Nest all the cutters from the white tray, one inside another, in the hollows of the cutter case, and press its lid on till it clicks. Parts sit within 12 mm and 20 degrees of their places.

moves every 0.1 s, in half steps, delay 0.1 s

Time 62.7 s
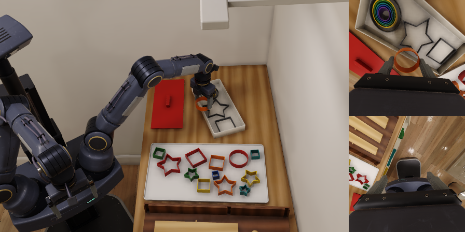C548 R405763401500600500416500447110e355715460 L509821563499600499570500429069e461729511

L526498606502484499500
L524502600502484499500
L522510589502486499500
L514516563501490497500
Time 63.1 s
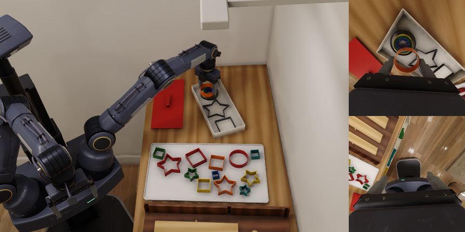C548 R405763401500600500416500447110e355715460 L515822583500600500578500437069e469743523

L506518537
L502512513
hold
hold
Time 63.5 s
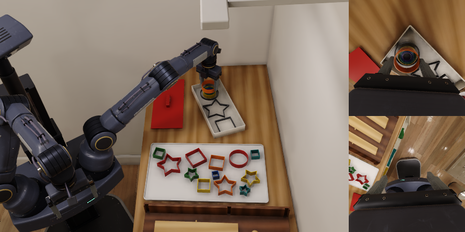C548 R405763401500600500416500447110e355715460 L516824588500600500579500439069e470748527

hold
hold
hold
L499498498
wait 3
L497506499
L499514498
L499520498
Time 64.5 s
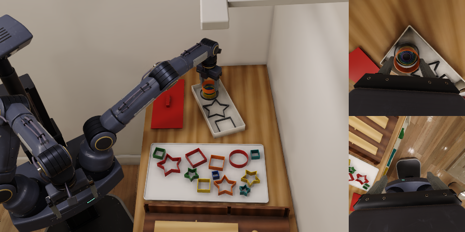C548 R405763401500600500416500447110e355715460 L516825588501600500579500439069e471748527

L497520499
L497518499
L497518502
L498520501
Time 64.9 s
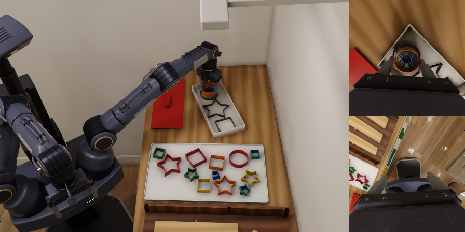C548 R405763401500600500416500447110e355715460 L516829588500600500579500439069e471749527

L497524499
L497516499
hold
hold
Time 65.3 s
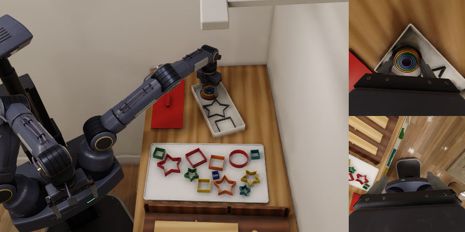C548 R405763401500600500416500447110e355715460 L516834588500600500579500439069e472751527

hold
L497498499500500500510
L497498499500500500508
hold
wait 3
